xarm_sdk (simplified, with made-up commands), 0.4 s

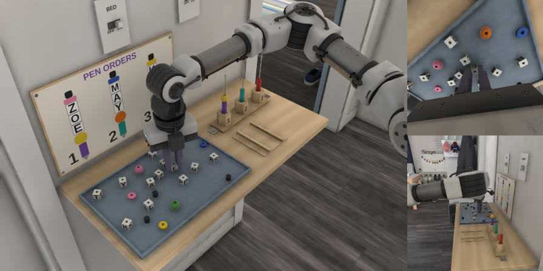R 670 258 31, 0 0 -100, -39 -92 0, 15. Camera 170 684 670, 52 -56 -65, -73 -68 -1
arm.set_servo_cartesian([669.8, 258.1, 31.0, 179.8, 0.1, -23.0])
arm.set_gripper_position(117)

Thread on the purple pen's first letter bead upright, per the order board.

arm.set_servo_cartesian([676.5, 209.9, 97.8, 179.9, -0.1, -17.0])
arm.set_gripper_position(0)
